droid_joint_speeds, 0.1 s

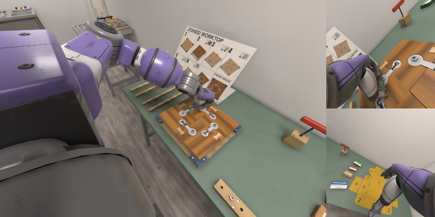R joints 89 123 -32 126 109 -79 24, 277 -417 401, 0 0 -100, 99 -17 0, 96, tips 15 -12 123, 21 106 124, 4 106 125, -13 107 122. L joints 103 66 -111 108 35 -36 57, 518 273 40, 10 7 -99, -96 27 -8, 8, tips 18 -29 106, 19 -61 108, 7 -44 67, -10 -42 59. Torso joints 470. Base. Head 53 49. Camera 114 62 506, 39 52 -76, 80 -60 0

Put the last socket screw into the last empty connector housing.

[0.01, 0.01, -0.01, 0.00, 0.00, 0.00, 0.00, 0.00, 0.000, 0.000, 0.000, 0.000, 0.000, 0.000, 0.000, 0.000, 0.000, 0.000, 0.000, 0.000, 0.18, 0.09, 0.02, 0.14, 0.23, -0.12, -0.18, 0.86, 0.000, 0.000, 0.000, 0.000, 0.000, 0.000, 0.000, 0.001, 0.016, 0.000, 0.000, 0.000, 0.000, 0.000, 0.000, 0.00, 0.00, 0.00]
